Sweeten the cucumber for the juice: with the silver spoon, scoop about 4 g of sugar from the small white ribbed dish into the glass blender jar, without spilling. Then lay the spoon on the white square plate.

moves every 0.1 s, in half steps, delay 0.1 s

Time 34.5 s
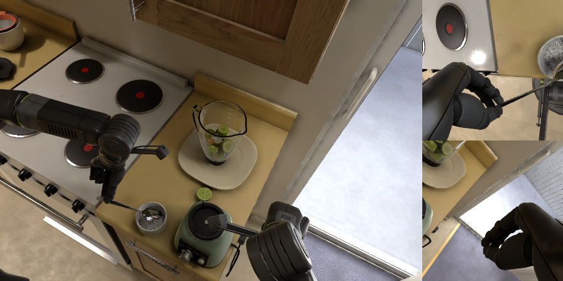C553 R543656305511599495541500591000t515542624i523550626m506550625r490542560l479540555e559632217 L446681337478573436531443424000t516460624i524447625m506448625r490457556l478458551e386625359

L495488483494478520500e525464481
L495492487496484513500e518476486
L495496493498490509500e511486492
L495496497e505490495
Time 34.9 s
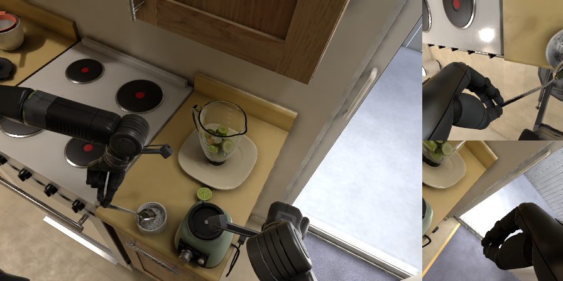C553 R543656305511599495541500591000t515542624i523550626m506550625r490542560l479540555e559632217 L446679333478568430549446432000t516460624i524447625m506448625r490457556l478458551e391617356

Le502496498
hold
hold
hold
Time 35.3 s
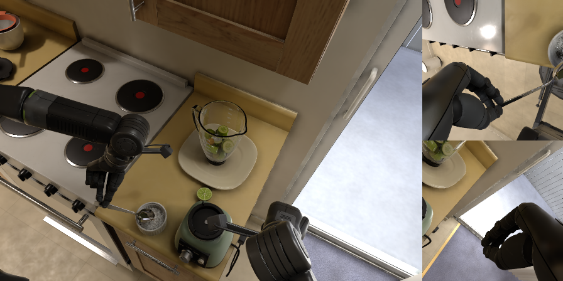C553 R543656305511599495541500591000t515542624i523550626m506550625r490542560l479540555e559632217 L446679333478567429550446433000t516460624i524448625m506448625r490457556l478458551e392616355

L498502500502494500500
L498506502502488500500
L498508502502480500500
L501510504502478500500
